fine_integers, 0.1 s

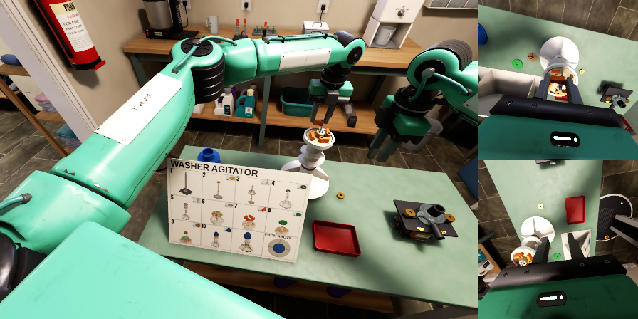R 603 -147 342, 0 0 -100, -96 -27 0, 37. L 738 7 306, -1 0 -100, 26 -97 0, 32. Base. Camera 130 30 701, 63 27 -73, 39 -92 0
60316,-14734,34185,25009,-18966,-1,3744,73755,701,30550,-31139,-4082,86,3244,0,0,0

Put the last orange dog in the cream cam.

60311,-14734,34179,25010,-18967,-9,3744,73731,744,30345,-31138,-4059,81,3054,4,-13,0
